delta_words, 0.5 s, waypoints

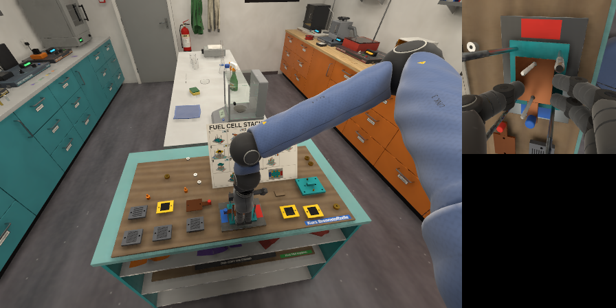R 33 686 421, -4 98 19, 15 19 -97, 37, tips 0 -32 176, 15 27 177, -15 27 177. Base. Head -4 42. Camera 751, 0 67 74, 100 0 0

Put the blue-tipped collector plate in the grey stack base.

R down 4 tipaway 0 close 15t500525491i500482494m500483495 B500500500 E499500
